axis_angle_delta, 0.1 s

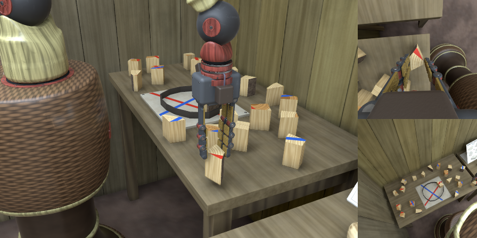R 445 -272 98, 0 0 -100, -98 -19 0, 38. Base. Camera 258 -904 497, 15 88 -44, 98 -17 -1

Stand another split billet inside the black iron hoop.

position: -0.2 1.7 4.1; rotation: 0.02 0.01 1.00 3.5; gripper: 3.3
base: 0.0 0.0 0.0
